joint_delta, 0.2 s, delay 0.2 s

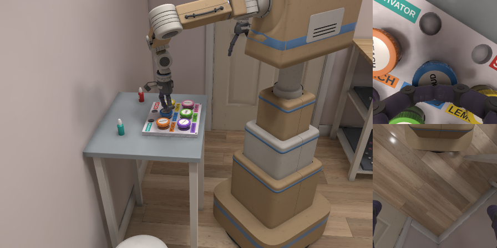R joints 89 -7 -96 76 -84 1 83, 359 -22 938, -2 0 -100, 0 100 0, 126, tips 0 -74 146, 0 74 147. L joints 68 88 -104 109 -55 -12 -79, 209 511 831, 0 0 -100, 99 -13 0, 0, tips 0 6 129, 0 -6 130. Torso joints 563. Base. Camera -885 1088 1559, 71 -44 -54, -54 -84 -2

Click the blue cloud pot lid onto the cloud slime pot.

R500497499495500502498500i500500500 L474477485471543498489500t500500499i500500499 B500500500
